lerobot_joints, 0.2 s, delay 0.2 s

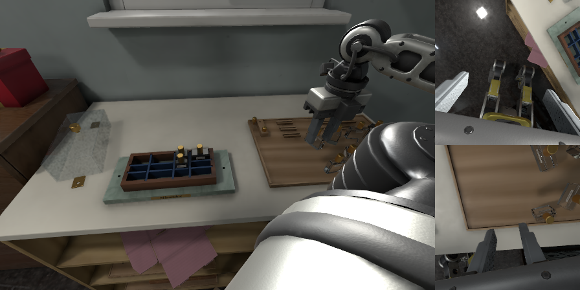R joints 92 128 -82 128 -85 98 34, 169 -490 133, 1 0 -100, -56 -83 -1, 34. L joints 148 26 -111 91 140 -98 59, 360 99 378, 0 0 -100, 0 -100 0, 110. Torso joints 297. Base. Head -46 42. Camera 98 -60 427, 52 -53 -67, -72 -70 0
{"right_j1.pos": 92.5, "right_j2.pos": 128.0, "right_j3.pos": -82.1, "right_j4.pos": 127.5, "right_j5.pos": -85.1, "right_j6.pos": 98.2, "right_j7.pos": 33.6, "right_grip.pos": 31, "left_j1.pos": 147.7, "left_j2.pos": 25.8, "left_j3.pos": -110.7, "left_j4.pos": 90.8, "left_j5.pos": 140.5, "left_j6.pos": -98.3, "left_j7.pos": 59.1, "left_grip.pos": 100, "t1.pos": 297.0, "forward.pos": 0.0, "left.pos": 0.0, "turn_left.pos": 0.0, "pan.pos": -45.9, "tilt.pos": 41.9}

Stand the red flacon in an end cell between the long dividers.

{"right_j1.pos": 91.9, "right_j2.pos": 137.2, "right_j3.pos": -84.2, "right_j4.pos": 120.8, "right_j5.pos": -87.6, "right_j6.pos": 96.9, "right_j7.pos": 16.5, "right_grip.pos": 31, "left_j1.pos": 147.8, "left_j2.pos": 25.7, "left_j3.pos": -110.6, "left_j4.pos": 90.3, "left_j5.pos": 140.6, "left_j6.pos": -98.7, "left_j7.pos": 58.9, "left_grip.pos": 100, "t1.pos": 294.5, "forward.pos": 0.0, "left.pos": 0.0, "turn_left.pos": 0.0, "pan.pos": -45.9, "tilt.pos": 41.9}
